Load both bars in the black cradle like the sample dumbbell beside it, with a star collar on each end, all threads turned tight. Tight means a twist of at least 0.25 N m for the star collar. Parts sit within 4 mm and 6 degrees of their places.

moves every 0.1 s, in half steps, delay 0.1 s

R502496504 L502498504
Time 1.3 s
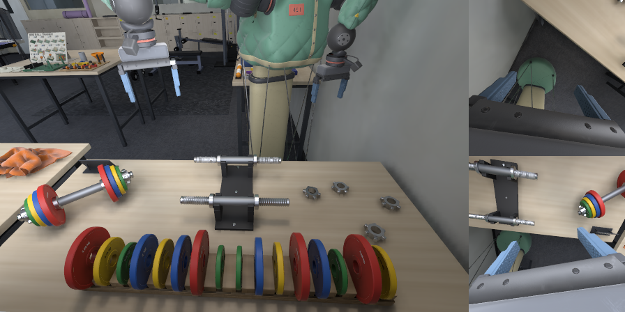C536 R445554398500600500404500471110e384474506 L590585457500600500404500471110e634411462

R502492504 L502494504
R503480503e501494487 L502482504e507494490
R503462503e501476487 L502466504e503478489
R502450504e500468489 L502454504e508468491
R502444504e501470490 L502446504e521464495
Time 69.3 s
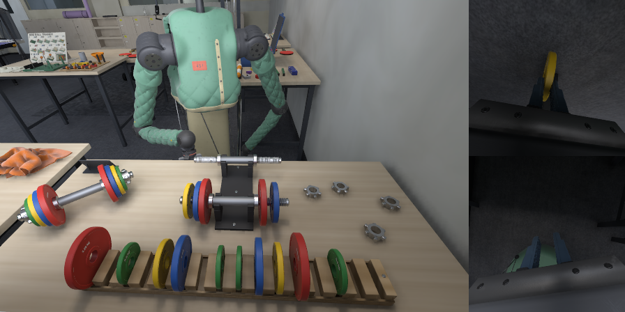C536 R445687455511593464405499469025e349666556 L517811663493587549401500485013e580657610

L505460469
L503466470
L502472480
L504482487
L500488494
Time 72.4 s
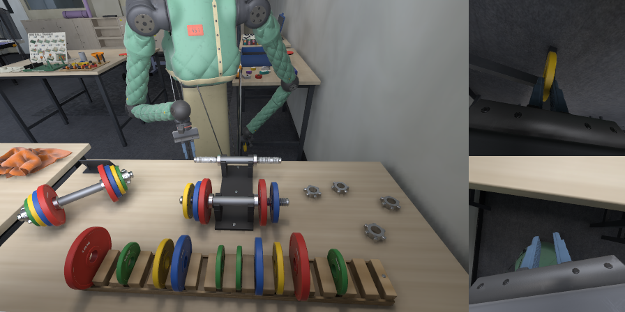C536 R445646455511593464405499469025e350627556 L518764657492587549401500485013e589613609

R500462497e500460500 L501456499e503460497
R500460497e500460500 L499454499e503460497
R499458499e501460501 L499452499e504458498
R499460499e500458503 L499454499e503460497
R499460499e500458500 L499454499e503458497
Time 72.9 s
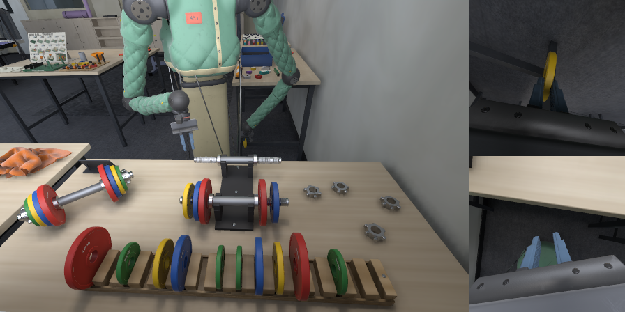C536 R445635455511593464405500469025e350616556 L518753657492587549401500485013e589602609

R499458499e500458500 L500452500e503456497
R499458499e500458500 L500452500e504456498
R499460499e500460500 L500454497e503458497
R499460499e500460500 L499454499e503458497
R499460499e500460500 L500452500e504458498
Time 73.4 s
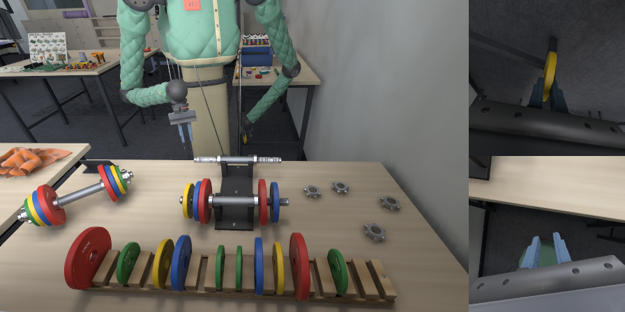C536 R445624455511593464405499469025e350604556 L518742657492587549401500485013e589591609

R499460499e501460501 L500454500e504458498
R500464497e501460501 L501458499e501462496
R500470497e499456501 L499464499e496464493
R499480499e497470503 L499474499e494478494
R499488499e499486501 L497482497e498490496
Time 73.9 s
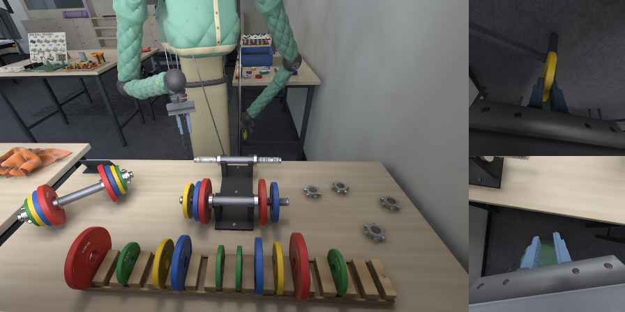C536 R446616455511593464405499469025e349593557 L518734657492587549401500485013e588581608

R499494499e500498500 Le503498497
Re500502500
hold
hold
hold
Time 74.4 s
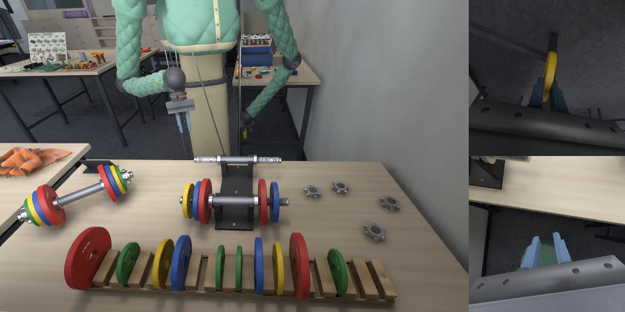C536 R445615455511593464405499469025e349593557 L518733657492587549401500485013e588581608

R501498490500498497500 L505496486500498500500
R504498482497498494500 L512498467494496500500
R506496467494498492500 L524504437489490500500
R509494456491498489500 L533508413486486500500e532486486
R513492443488496483500 L544508384480484501500e541482483
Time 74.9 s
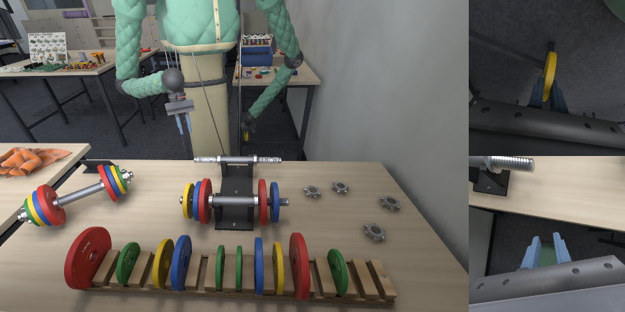C536 R448614447519589459406505467025e349594554 L524736642488591539403497477013e593578607

R515488432488496481500 L552506361475482501500e545476488
R515486429488496481500 L551500353472482501500e542474493
R515486432490496479500 L546492350470486499500e537472499
R514486436492496479500 L542482355469490498500e530474509
R513484437494496480500 L541474352467492497500e524474515
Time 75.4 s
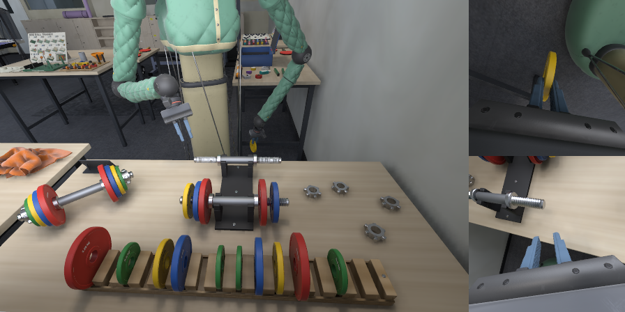C536 R452611430535581453409518462025e347595543 L536736605485598513406490466013e602571607

R513484440498496482500 L540466350467494494500e517474519
R511484442500496483500 L540458356467496491500e512476522
R511486439501498482500 L540450353466496490500e509480522
R511486442504498484500 L536442358469496487500e506484520
R511484445505498486500 L534434356468496484500e505486515
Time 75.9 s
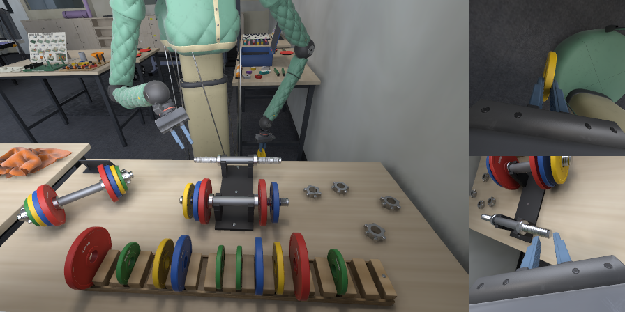C536 R456607411550574455415534460025e348597529 L548724561496598479407489465013e606565612

R509484447507498487500 L529428362471496484500e503492511
R509482447510500490500 L523422365473494482500e502496507
R507484449511500491500 L518418368473492482500e499500501
R510482449510500493500 L511410367475490482500e496506496
R509484450511500494500 L504406374478488482500e493512493
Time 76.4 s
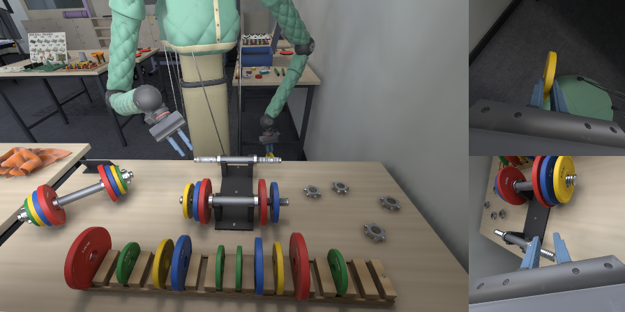C536 R459604398557573461418544463025e352599513 L553705528512590459408495461013e606564613

R509484450513500495500 L497398376481486482500e490518488
R509482450511500497500 L493392377484486482500e485524483
R509482450513500498500 L487390386488484483500e480528478
R509482450514500500500 L483386393491484483500e477534472
R510484452513500501500 L479382400494484486500e474538467
